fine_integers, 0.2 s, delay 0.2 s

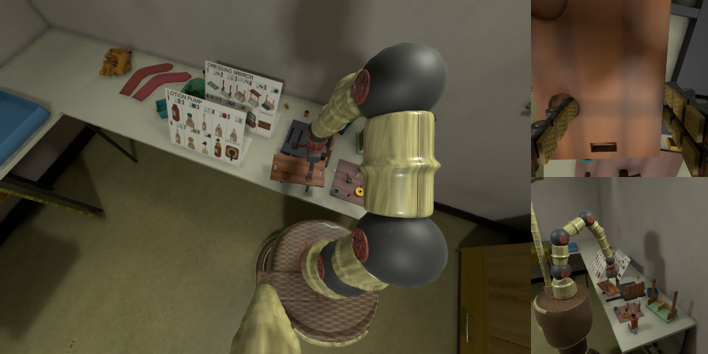R 462 -3 119, -1 -8 -100, 99 -12 0, 93. Base. Head 2 67. Camera 37 194 985, 39 1 -92, 3 -100 0
46248,-287,11885,23072,20461,-921,9257,0,0,0,278,11658

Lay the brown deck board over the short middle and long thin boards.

48048,-5637,20239,23134,20468,-937,8324,-3,-14,1,278,11659
